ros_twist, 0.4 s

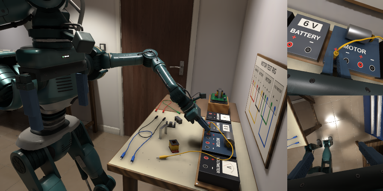R 374 -314 357, 0 0 -100, 0 -100 0, 110. L 655 244 87, 71 5 -71, 7 -100 0, 10. Base. Camera 639 -561 500, -34 88 -32, 93 36 1

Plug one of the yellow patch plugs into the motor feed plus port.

right_twist: {linear: {x: 0.000, y: 0.000, z: 0.000}, angular: {x: 0.00, y: 0.00, z: 0.00}}
right_gripper: {position: 0.110}
left_twist: {linear: {x: 0.000, y: -0.002, z: -0.037}, angular: {x: 0.00, y: 0.00, z: 0.00}}
left_gripper: {position: 0.000}
cmd_vel: {linear: {x: 0.000, y: 0.000}, angular: {z: 0.000}}
